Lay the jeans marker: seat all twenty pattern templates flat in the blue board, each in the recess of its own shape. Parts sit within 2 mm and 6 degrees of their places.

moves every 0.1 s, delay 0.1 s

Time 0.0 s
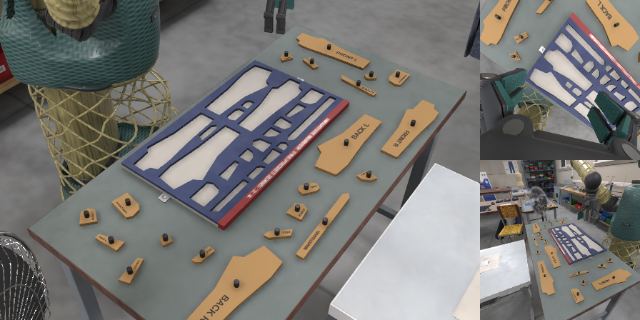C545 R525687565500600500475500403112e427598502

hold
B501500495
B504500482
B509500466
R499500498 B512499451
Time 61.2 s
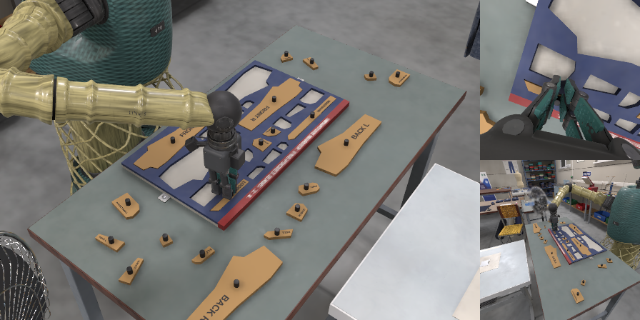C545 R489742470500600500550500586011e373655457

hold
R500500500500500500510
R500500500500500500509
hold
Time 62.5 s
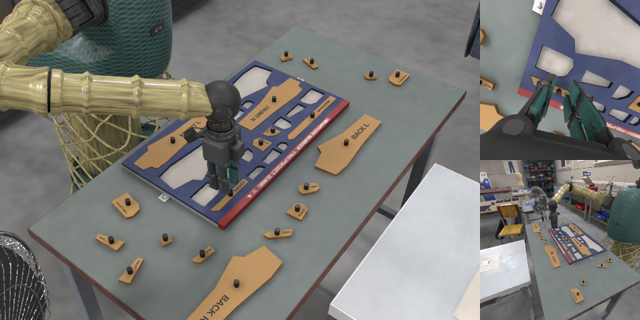C545 R489735469501600500552500585031e372652458

R504500466500513500500e502503499
R505500456500517500500e503503499
R505499450500519500500e506502499
R506500447499520500500e509502499
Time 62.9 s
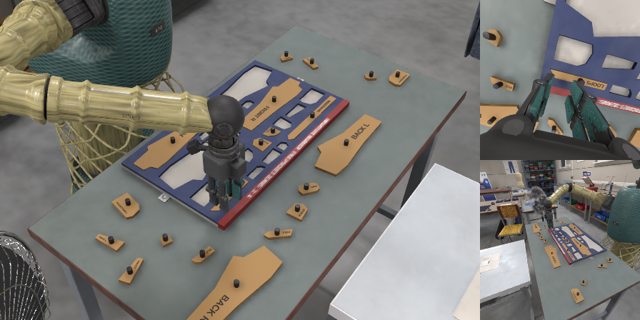C545 R491735455500600501567500574032e373654457

R507500447499521500500e512502499
R506500447499521500500e514502499
R506500448499520500500e516502499
R505502454499518500500
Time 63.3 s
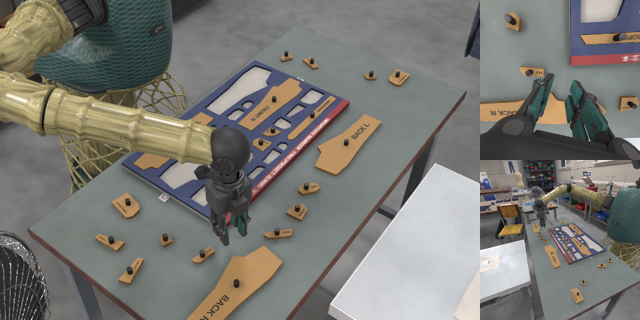C545 R493734431500600501587500550032e378655457

R505505462499515500500
R504509472499511500500
R502511482499507500500
R501508491
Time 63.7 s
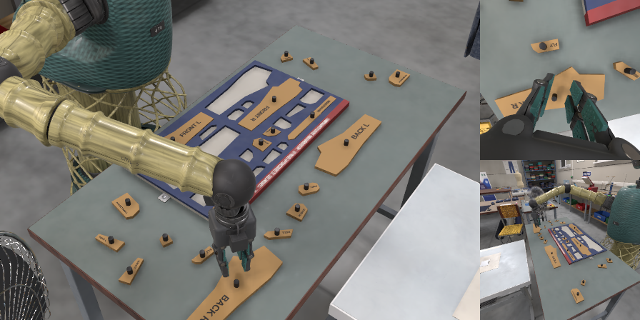C545 R495737414500600501596500529032e385656456

R501503498499501500500
hold
hold
hold
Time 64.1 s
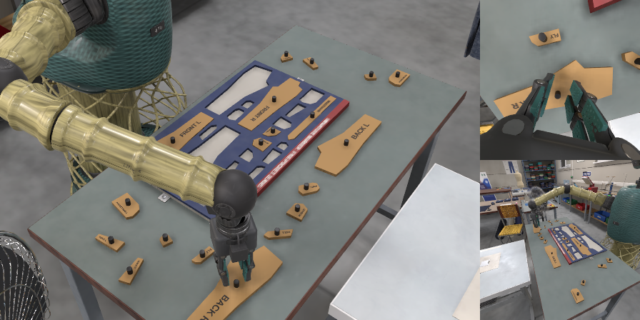C545 R495739411500600501597500526032e386657456

hold
R500504500
R501508500
R501510500
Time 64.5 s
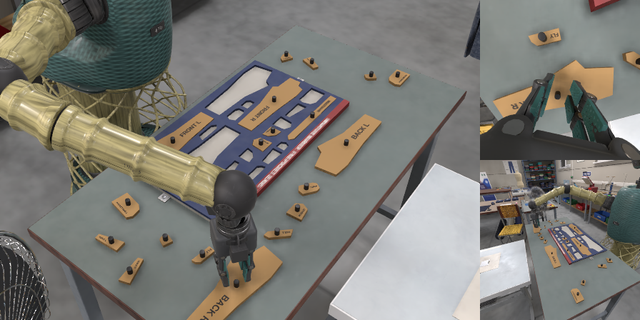C545 R495740411500600500597500526032e386657456

R500508501
R500505501499500499500
R500503501
hold
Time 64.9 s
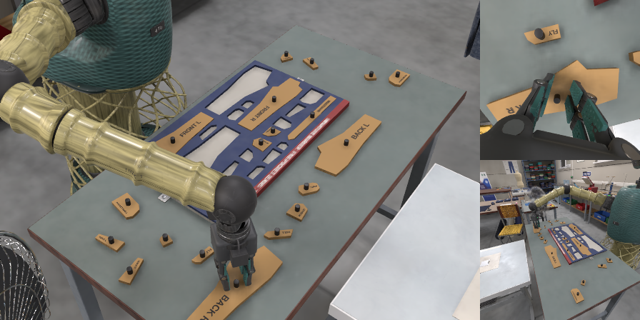C545 R495744411500600500597500526032e387658456

hold
R500500500500500500468
hold
hold
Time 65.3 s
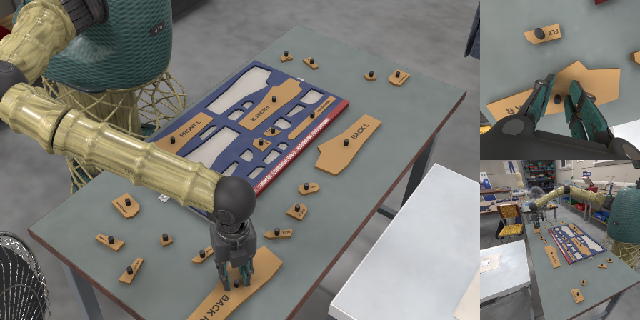C545 R495744411500600500597500526020e387658456

hold
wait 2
R500495501
R500490501
R500482501e497496501
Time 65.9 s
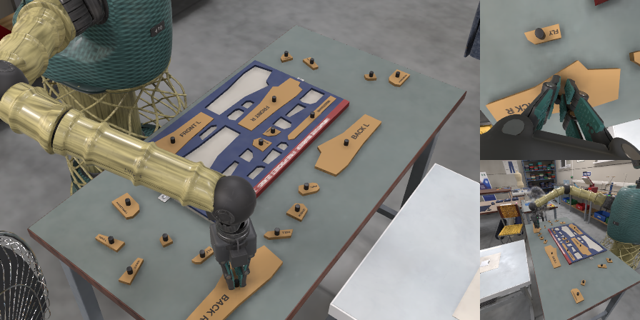C545 R495743411501600500597500526011e386658456

R500478502500501500500e498495501
R500478506500505500500e496493502
R498481511500511501500e494492502
R496486518500519501500
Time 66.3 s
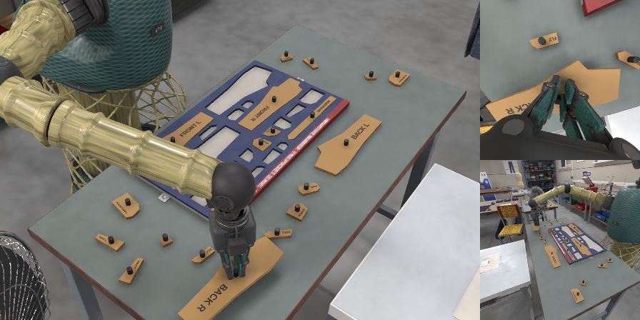C545 R495735413500600500598500521011e385656457

R494490526500526500500
R492495533500533500500
R490497537500538500500e483491503
R490499539501540500500e483493503
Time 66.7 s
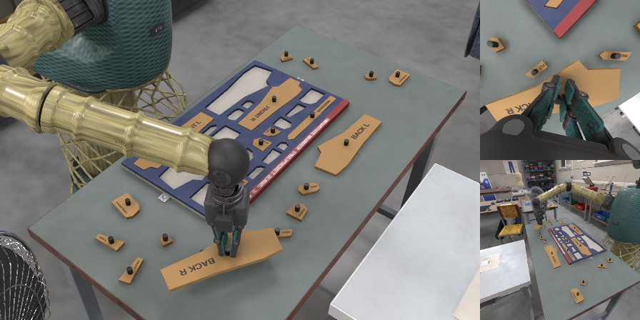C545 R492732425500600499597500478011e379651458

R490499539501541500500e485492503
R490499539501541500500e487490504
R491499539500541500500e488491504
R490499539500541500500e489491504
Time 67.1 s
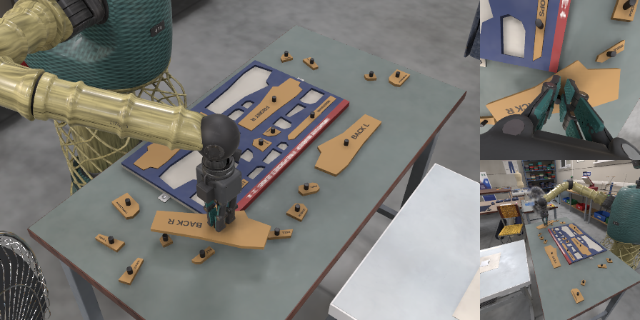C545 R488732441501600500566499425011e372647459

R490499538501540500500e491489505
R490500539501541500500e493489505
R491499539501541501500e494490505
R490499539501541501500e495488505
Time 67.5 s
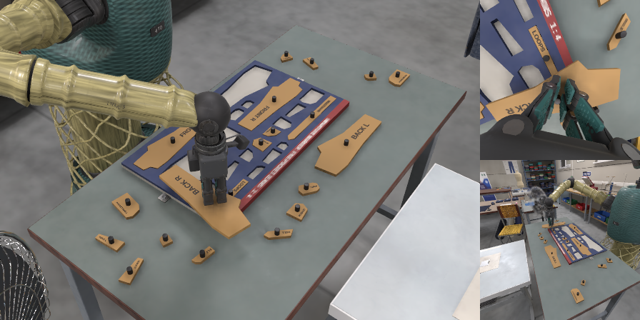C545 R483732458501600499510499401011e368643461

R490499539501540500500e496487506
R490499539500540500500e497485507
R491499539500541500500e499486507
R491499538501541500500e500485507
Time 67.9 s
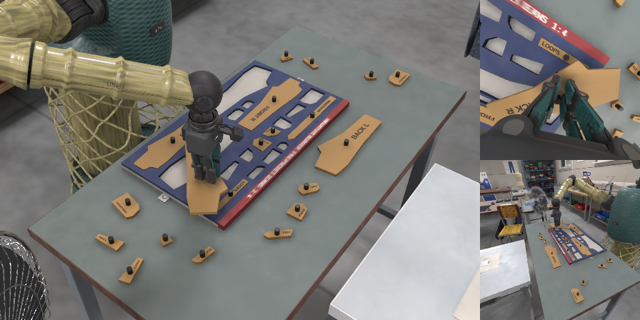C545 R479732475500600499451499413011e365637464

R491500538501540500500e502484508
R491500534501536500500e503484508
R493501528501530500500e504487507
R495508520501522500500e506492504
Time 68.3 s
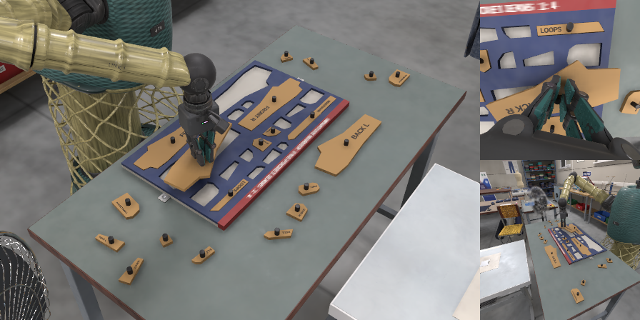C545 R476732490500600500412500453011e366630467

R497515514500515500500e508498501
R498514507500508500500
R499509502
R500504501
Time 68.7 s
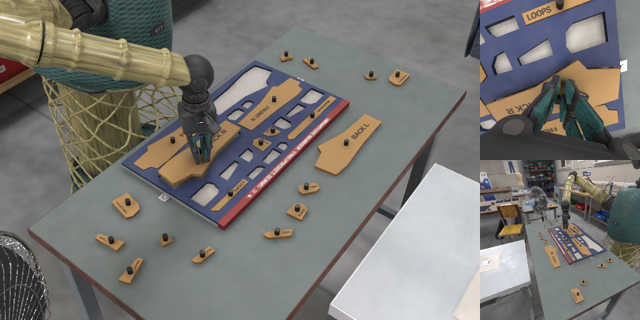C545 R474737495500600500404500470011e369628468

hold
hold
hold
R500501501
R500502501
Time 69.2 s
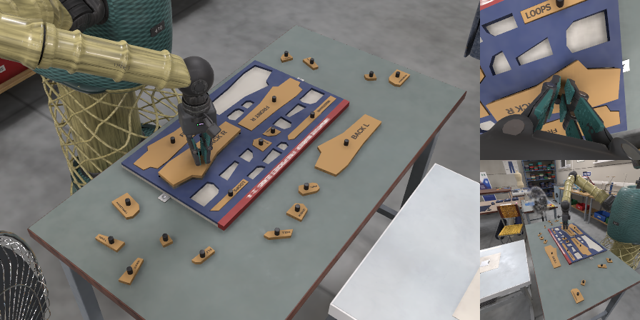C545 R474738495500600500405500470011e369629468

R500502501
R500502501
hold
R501502500
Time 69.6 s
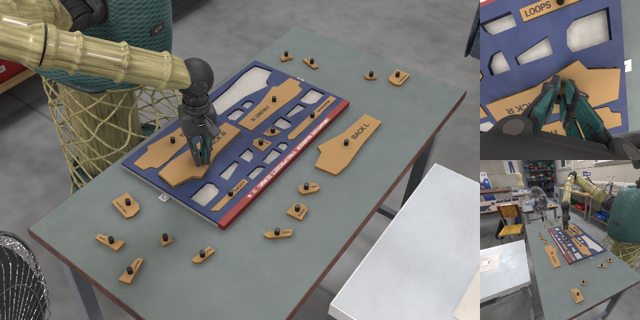C545 R474739495500600500405500470011e370629468

R500503500
R500504500
R500504500
R501504501
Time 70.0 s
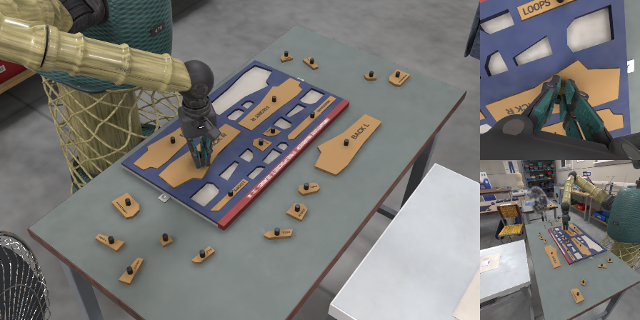C545 R474741495500600500405500470011e370629468

hold
R500501501
hold
hold
R500499500
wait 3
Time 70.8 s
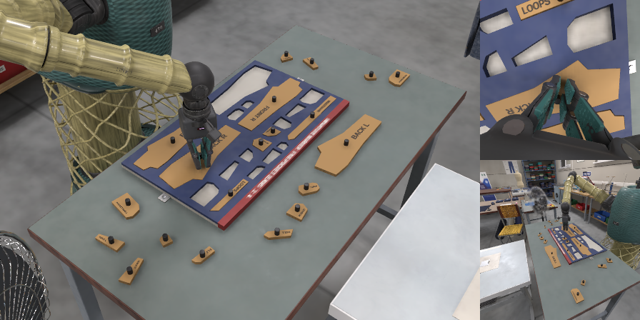C545 R474742495500600500405500470011e371629468

R500500501500500500510
R500500501500500500509
hold
hold
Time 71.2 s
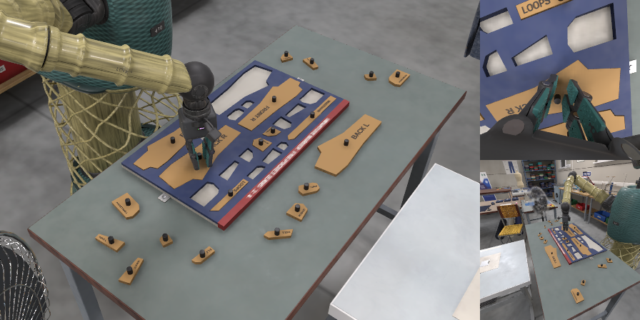C545 R474742495500600500405500470020e371629468

R501498500
R500495500
R500490501
R500484501
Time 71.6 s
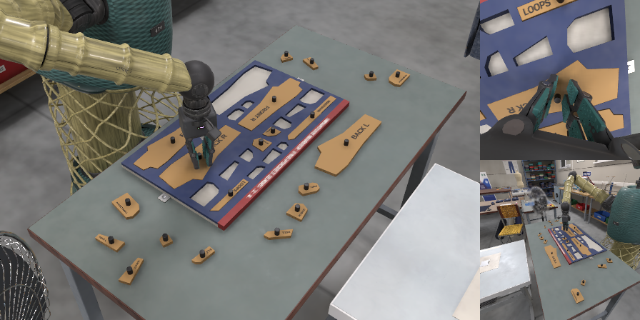C545 R474740495500600500405500470020e371629468

R499482498500498501512
R495489493500496501500e488504499
R490497485500493500500e480513495
R483501476500489500500e471519494
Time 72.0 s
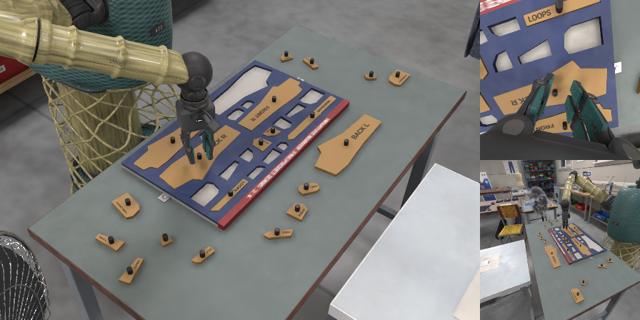C545 R473735493500600500406500466032e367628469

R477500468500484500500e462525494
R472500461500481500500e455531495
R469500456500479500500e453534497
R467500453499477501500e454538498
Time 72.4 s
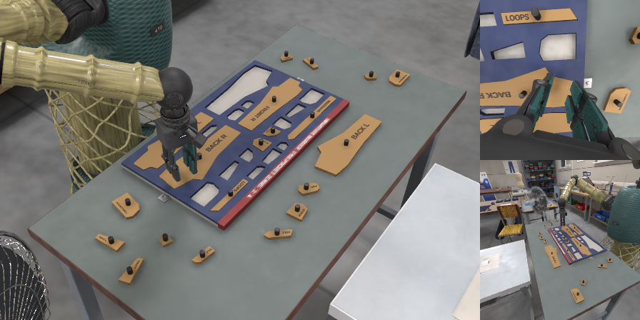C545 R462735478501600500417501444032e350639466

R467499454499477501500e458540500
R468499454499478501500e461542501
R468500454499478501500
R468500453499477501500e469547503
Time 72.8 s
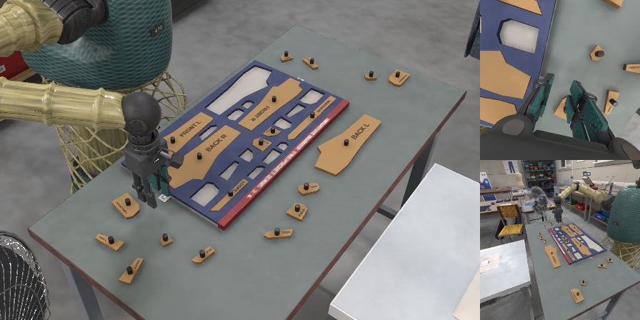C545 R448735458501600501441501419032e331657466

R470501455499478501500e474556502
R473503461499482501500e482550502
R478506469499486501500e487535503
R484510478498489501500e492523503
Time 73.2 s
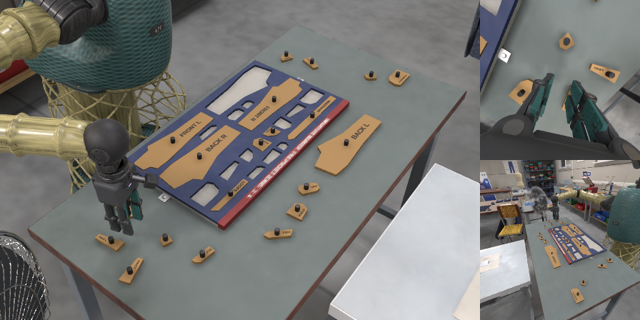C545 R435736440501600501467501406032e319680467

R491510488498493501500e495513502
R497505496499497501500e498506500
hold
hold
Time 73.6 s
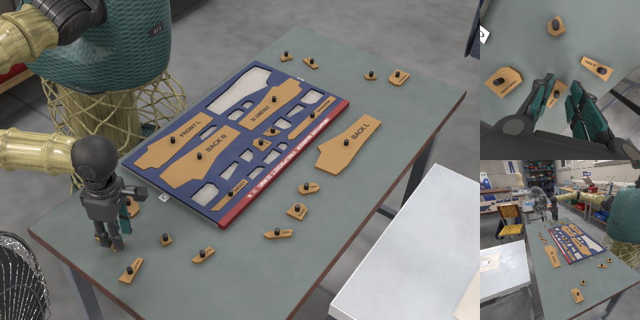C545 R431740434500600501476501403032e316686468

hold
R501499501
hold
hold
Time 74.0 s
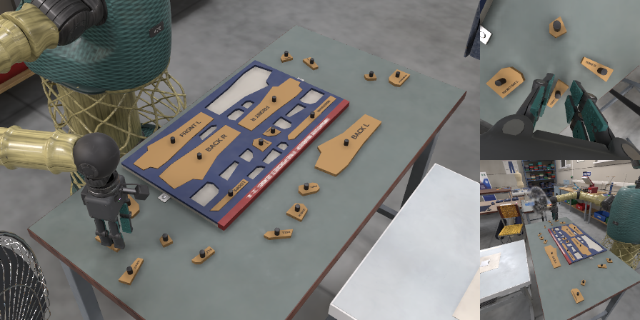C545 R432739435500600500476500403032e317686468

R500501499
hold
hold
hold
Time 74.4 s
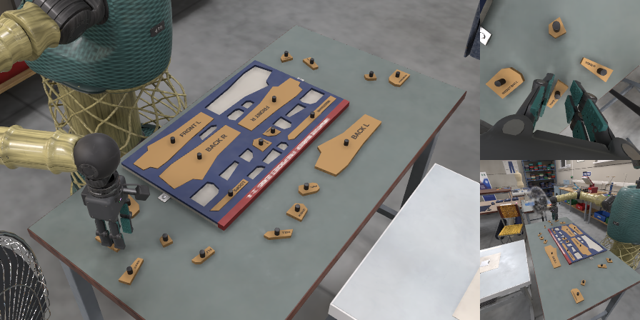C545 R432739435500600500476500403032e316686468

R500504502
R501508502
R501510501
R500507501
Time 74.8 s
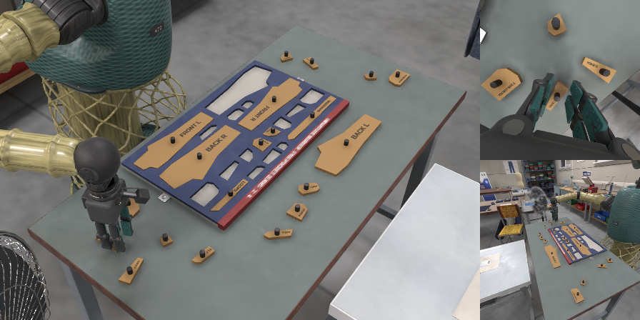C545 R431742435500600500476500403032e316687468

R500505501
R500503500
hold
hold
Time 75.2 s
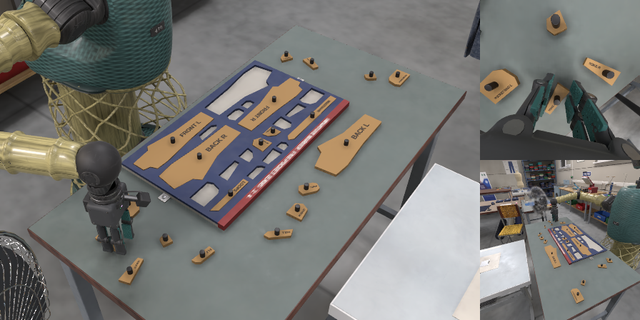C545 R431744435500600500476500403032e316687468

R500499501500500500468
hold
R501499501
hold
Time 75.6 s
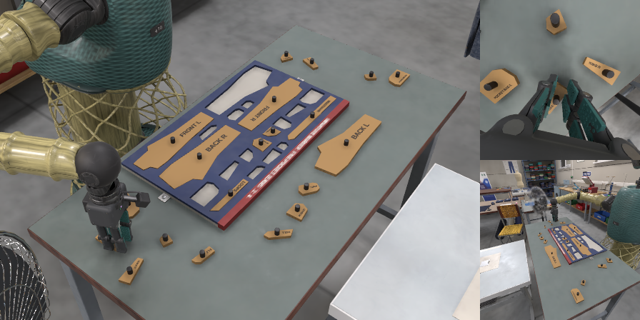C545 R431744435500600500476500403011e316687468

hold
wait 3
R500496501
R500490501
R500483501
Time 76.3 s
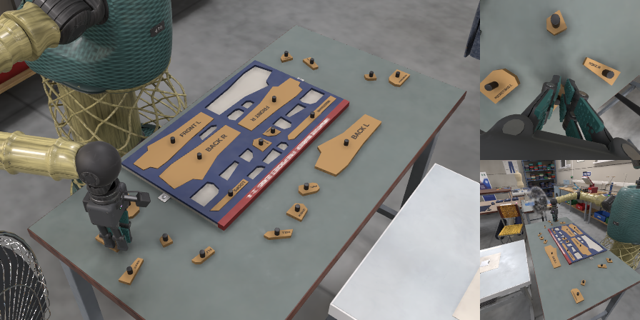C545 R431744435500600500476500403010e316687468

R501479502
R506480505499504500500
R513483511499510500500
R521486519500517500500
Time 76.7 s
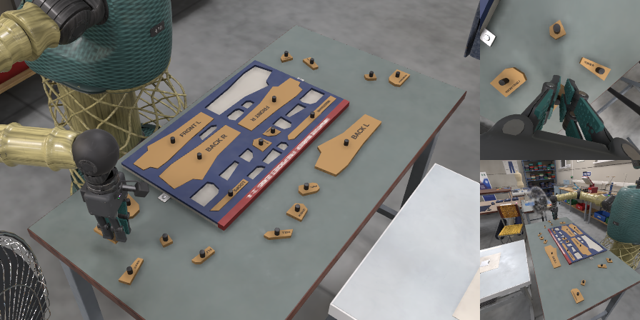C545 R432736435500600500473500404010e317685468

R529489525501523500500
R538493532501530500500
R543497537500534500500
R545499539500536499500
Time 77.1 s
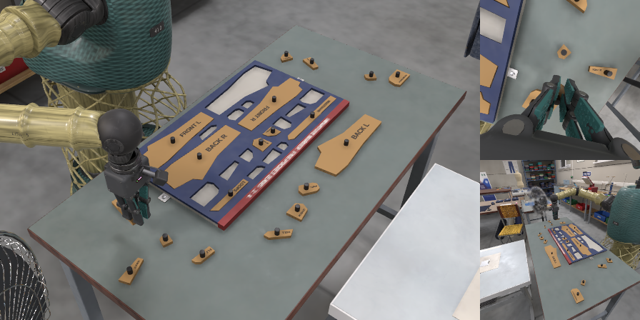C545 R444732445499600500443499418010e327669465

R545500539500536498500e543462495
R545500539500537499500e547465496
R544501537501537499500
R545501537501537498500
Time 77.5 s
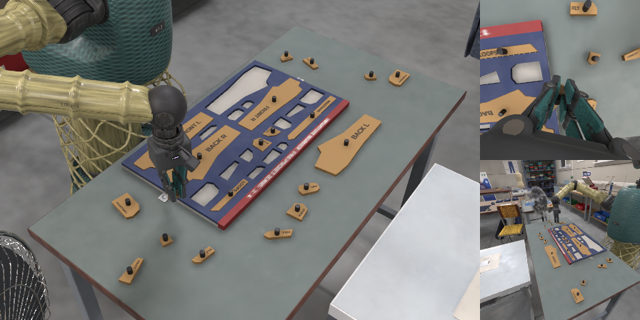C545 R464731462499600499409498460010e347650463

R544499537500535498500e552467505
R539500534500532499500e548474505
R533504529501527499500e542481506
R525510520501520499500e532489504
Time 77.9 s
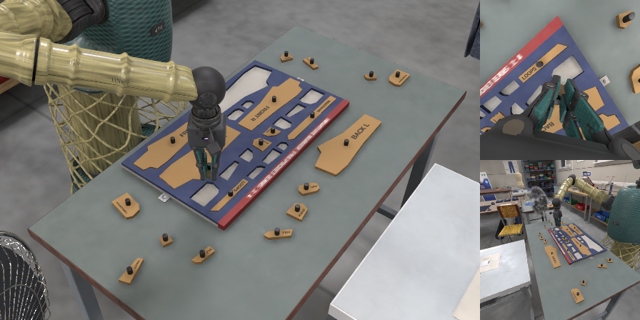C545 R482731477499600499401499511010e370635465

R517513513501513499500
R508512507500507499500
R502510502
R500505500
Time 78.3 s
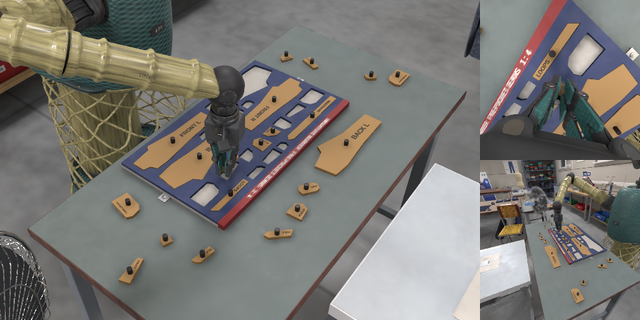C545 R490736484499600500405499532010e381632466

hold
hold
R500501500
R500502500
R500503500
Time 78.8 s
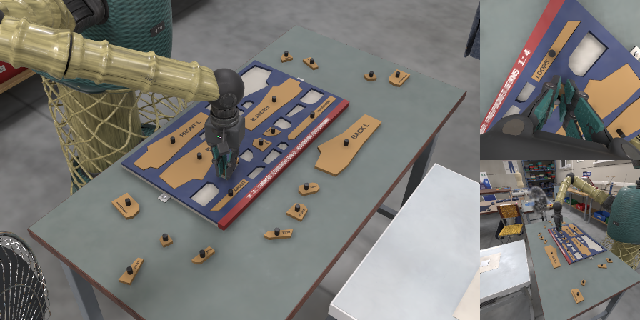C545 R490738484499600500405500532010e382632466

R501502501
R501502501
R500502501
R500503500
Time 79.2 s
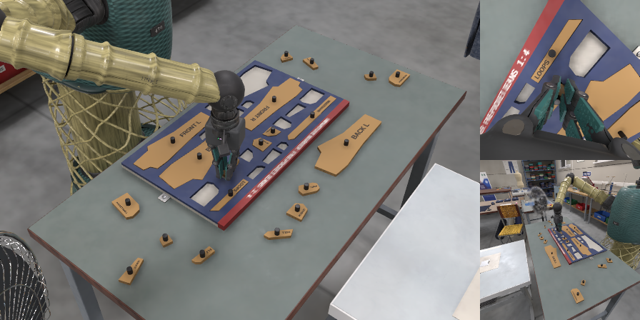C545 R490739484499600500405500532010e382632466

R500504500
R500505500
R500504501500500499500
R500502501
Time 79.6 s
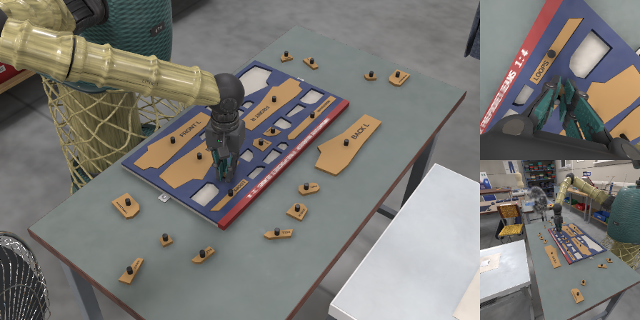C545 R490741483499600500405500532010e383633465

hold
hold
R500500500500500500510
R500500500500500500509
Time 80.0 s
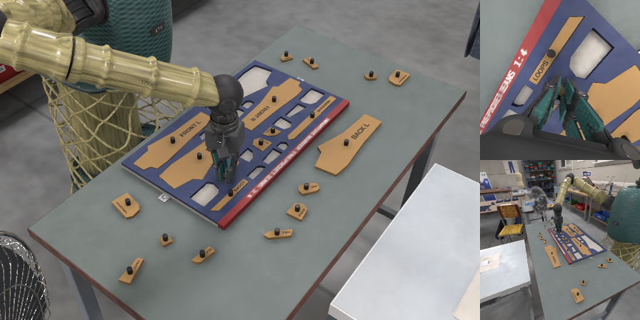C545 R490742483500600500405500532010e383633465

hold
hold
R500497501
R500493501
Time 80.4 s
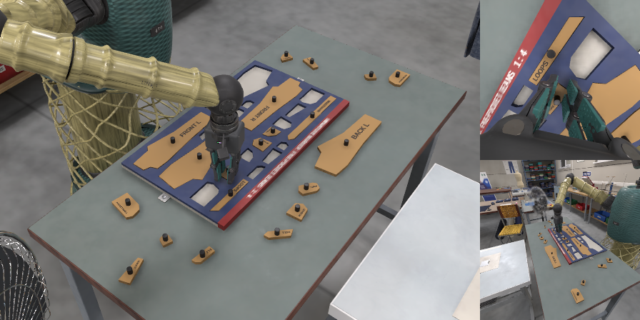C545 R490742483500600500405500532020e383633465

R500488501e496499500
R500482500e494497501
R498483497500498500512e492498501
R496491492500493500500e490503499
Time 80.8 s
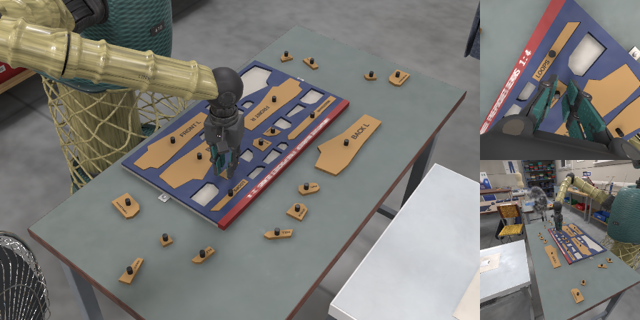C545 R490736483500600500405500532020e381632466

R491498484500487501500e485511495
R485500476500480501500e478515494
R480500468500473500500e471519493
R476500461500468500500e466522493
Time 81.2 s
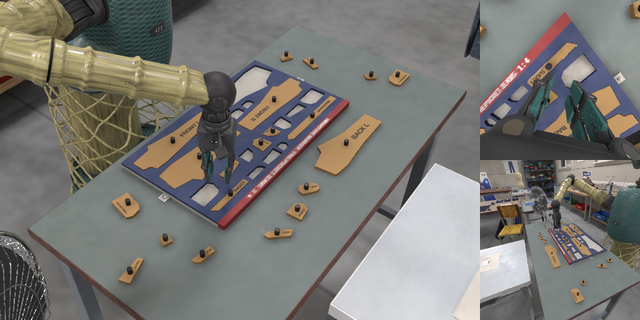C545 R485735475500600500400500508032e374636464

R474500457500465500500e465524494
R474500456500463500500e466525495
R474499456499464500500e469523497
R474499456499464501500e472522498
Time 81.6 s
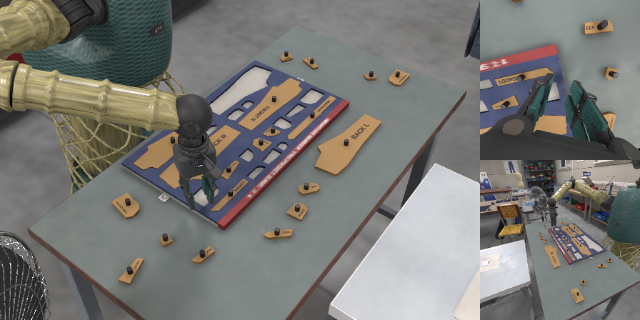C545 R474735456501600501410501456032e358646461

R475501460499466501500
R478504465499470501500
R483507472499477500500
R489511481499484500500
